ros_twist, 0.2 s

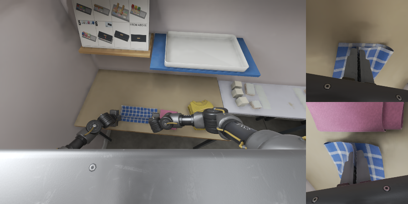R 450 -10 790, 52 4 -85, -85 9 -51, 2. L 468 259 790, 49 -8 -86, 86 -7 50, 2. Base. Head 0 60. Camera 117 0 1620, 50 0 -87, 0 -100 0

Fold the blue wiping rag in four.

right_twist: {linear: {x: -0.001, y: 0.016, z: 0.001}, angular: {x: 0.02, y: 0.08, z: 0.00}}
right_gripper: {position: 0.000}
left_twist: {linear: {x: 0.004, y: 0.015, z: -0.001}, angular: {x: 0.02, y: 0.04, z: 0.02}}
left_gripper: {position: 0.005}
cmd_vel: {linear: {x: 0.000, y: 0.000}, angular: {z: 0.00}}
head: {pan: 0.00, tilt: 0.00}
